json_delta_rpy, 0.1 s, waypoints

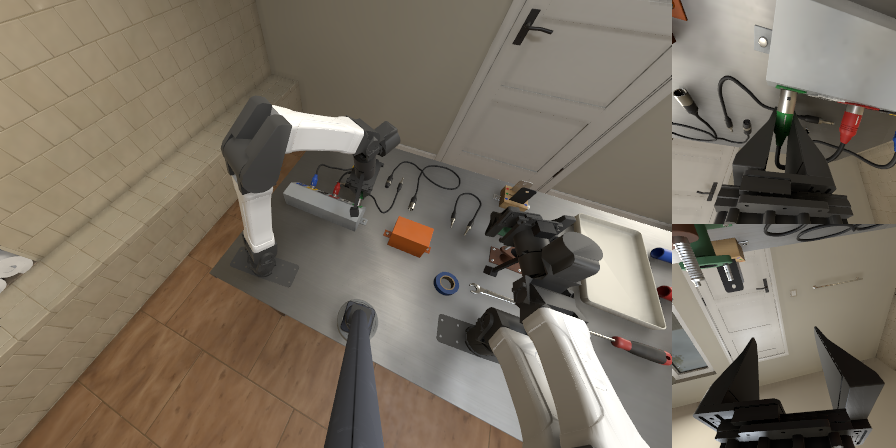R 344 -297 145, 99 7 -10, -8 100 -4, 75. L 360 96 57, 34 -3 -94, 7 100 0, 18. Camera -96 22 630, 49 17 -85, 33 -94 0

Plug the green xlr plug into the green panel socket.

{"left": {"position": {"x": -2.5, "y": -0.4, "z": -3.7}, "rotation": {"roll": -0.2, "pitch": -0.3, "yaw": -0.1}, "grip": 0.12}}
